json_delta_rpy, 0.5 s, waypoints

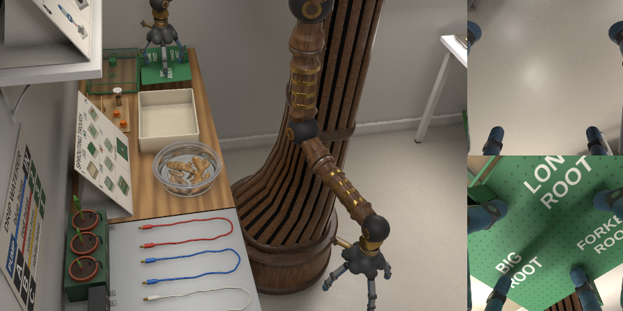R 460 -466 920, 0 0 -100, -100 5 0, 124, tips 0 -75 180, 90 0 179, 0 69 183, -90 0 179. L -43 678 716, 0 0 -100, 0 -100 0, 195, tips 0 110 179, 110 0 179, 0 -110 179, -110 0 179. Base. Camera 586 1460 2138, -17 -71 -69, -98 21 2

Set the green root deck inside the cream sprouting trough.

{"right": {"position": {"x": 39.1, "y": 117.0, "z": 21.2}, "rotation": {"roll": 0.1, "pitch": 0.1, "yaw": -0.3}, "grip": 1.00, "thumb": {"thumb_x": 0.0, "thumb_y": -44.5, "thumb_z": -11.6}, "index": {"index_x": 0.2, "index_y": 0.0, "index_z": 0.2}, "middle": {"middle_x": 0.2, "middle_y": 66.1, "middle_z": -21.7}, "ring": {"ring_x": -0.7, "ring_y": 0.0, "ring_z": -0.5}}, "left": {"position": {"x": 0.5, "y": 0.0, "z": 0.2}, "rotation": {"roll": -0.1, "pitch": -0.1, "yaw": 0.0}}, "base": {"forward": -0.1, "left": -0.3, "turn_left": 0.0}}
